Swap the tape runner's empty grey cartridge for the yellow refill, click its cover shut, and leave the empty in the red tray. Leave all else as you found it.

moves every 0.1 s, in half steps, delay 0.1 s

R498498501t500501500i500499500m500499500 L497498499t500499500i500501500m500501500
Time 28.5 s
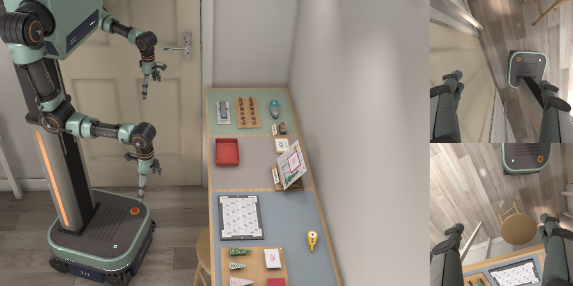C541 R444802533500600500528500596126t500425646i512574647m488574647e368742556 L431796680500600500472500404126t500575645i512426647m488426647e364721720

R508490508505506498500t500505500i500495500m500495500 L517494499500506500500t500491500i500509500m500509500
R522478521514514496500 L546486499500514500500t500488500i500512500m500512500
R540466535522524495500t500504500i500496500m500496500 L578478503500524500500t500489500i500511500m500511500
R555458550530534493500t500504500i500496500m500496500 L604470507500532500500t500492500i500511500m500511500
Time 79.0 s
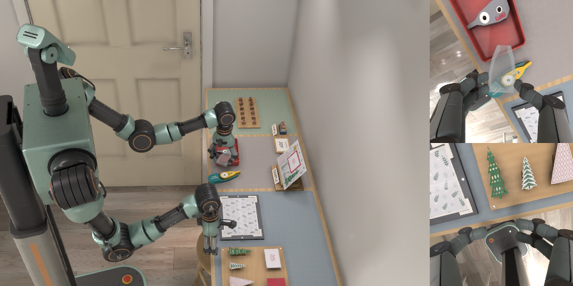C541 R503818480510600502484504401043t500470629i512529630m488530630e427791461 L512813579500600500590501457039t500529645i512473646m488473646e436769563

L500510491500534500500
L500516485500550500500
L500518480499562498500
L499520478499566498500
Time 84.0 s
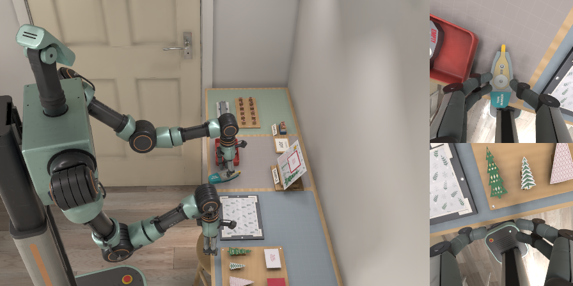C541 R503818480510600502484504401043t500470629i512529630m488530630e427791461 L516823574500600500535500406026t500521645i512479646m488478646e438767561

L505500502t500497500i500504500m500504500
Li500504500
L498502501i500504500m500504500
L498508501t500498500
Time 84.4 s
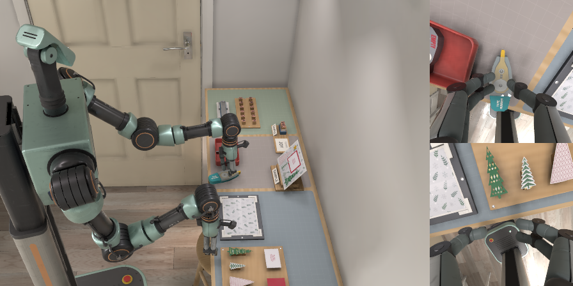C541 R503818480510600502484504401043t500470629i512529630m488530630e427791461 L518823574500600500535500406017t500517645i512483646m488483646e439765562

L498512501t500499500
L498512501t500497499i500501499m500502499
L496516500
L496522500i500501500m500502500
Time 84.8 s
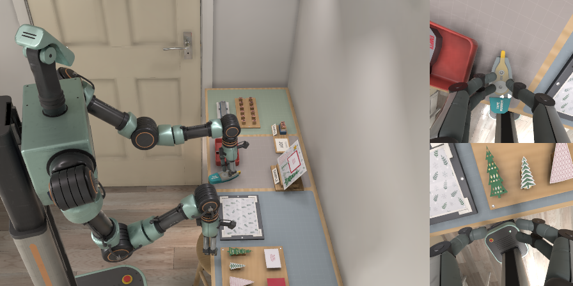C541 R503818480510599502484504401043t500470629i512529630m488530630e427791461 L518824574501600500535500406015t500516645i512484646m488484646e439765562

L496524502
L496528502
L496534502
L496540502
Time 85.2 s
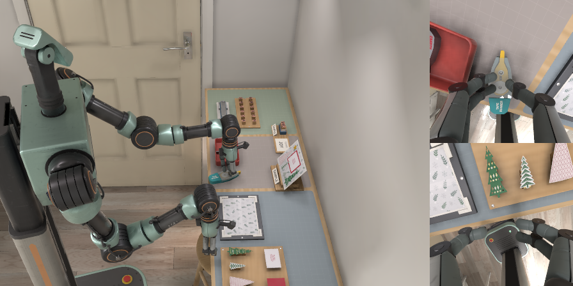C541 R503818480510599502484504401043t500470629i512529630m488530630e427790461 L519825574501600500535500406014t500515644i512485646m488484645e440764562

L496544502
L496546502
L495538502
L495526502
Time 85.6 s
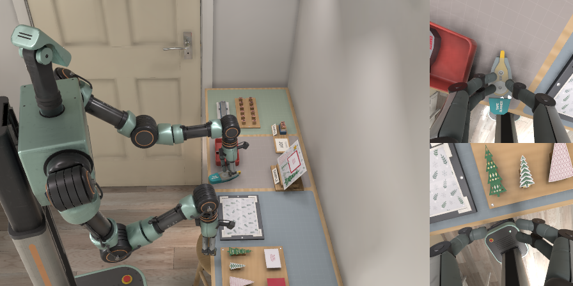C541 R502818480510599502484504401043t500470629i512529630m488530630e427791461 L519825574501600500535500406014t500515644i512484645m488484645e440764563

L495512502
L496498502
L496486500
L495478498
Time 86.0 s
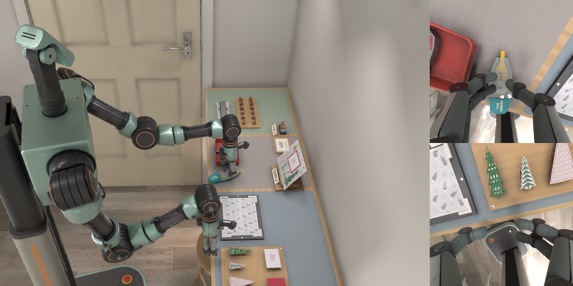C541 R504818480509600502484503401043t500470629i512529630m488530630e427791461 L519824575500600500535500406012t500514644i512485646m488485646e440765562

L495480498t500503501m500499500
hold
Lm500499501
hold
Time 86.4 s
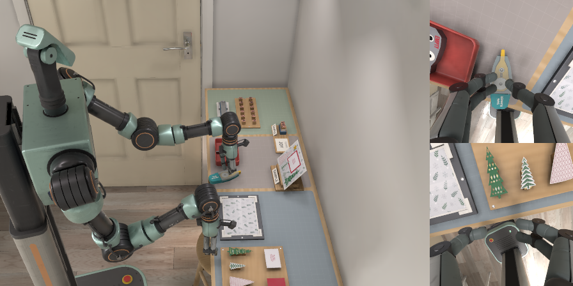C541 R503818480510600502484504401043t500470629i512529630m488530630e427791461 L518822574500600500535500406014t500516645i512485646m488485646e439765562

L497496499t500505500i500495500m500495500
L493482499t500513501i500486501m500487500
L489466496t500521501i500479501m500479500
L482450495t500518500i500482500m500482500
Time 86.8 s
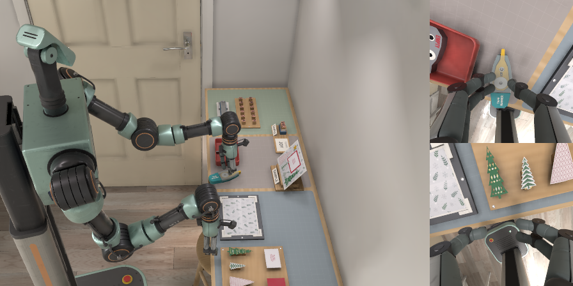C541 R503818480510600502484504401043t500470629i512529630m488530630e427791461 L518820574500600500535500406025t500522645i512480646m488480647e439765561

L475444493
L474454492
L479470492t500501500
L485484496
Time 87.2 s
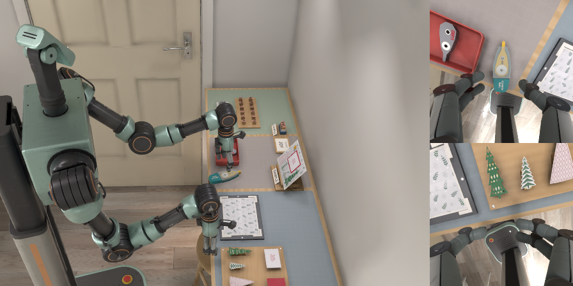C541 R503818480510600502484504401043t500470629i512529630m488530630e427791461 L513809573501600500535500406060t500539646i512463646m488462647e436769558

hold
L498498501
hold
hold
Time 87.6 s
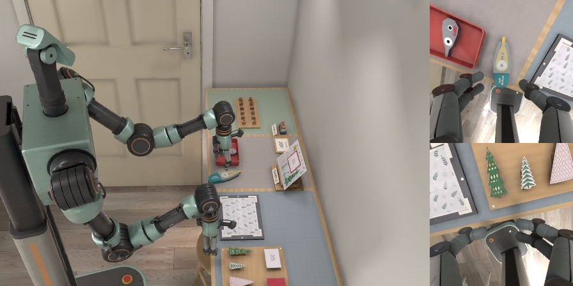C541 R503818480510600502484504401043t500470629i512529630m488530630e427791461 L512808572500600500535500406060t500539646i512462646m488462647e436769558

hold
hold
hold
hold
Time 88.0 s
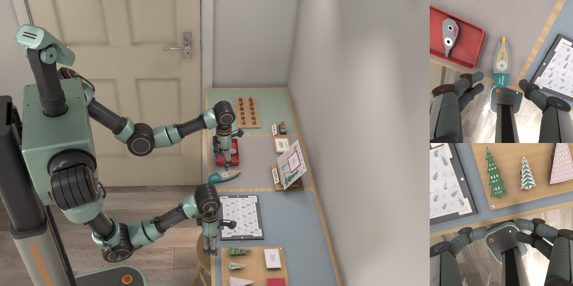C541 R503818480510600502484504401043t500470629i512529630m488530630e427791461 L512808573500600500535500406060t500539646i512462646m488462647e436769558

hold
hold
hold
hold
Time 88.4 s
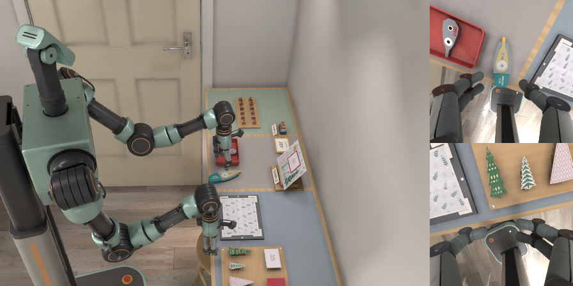C541 R503818480510600502484504401043t500470629i512529630m488530630e427791461 L512808573500600500535500406060t500539646i512462646m488462647e436769558

done
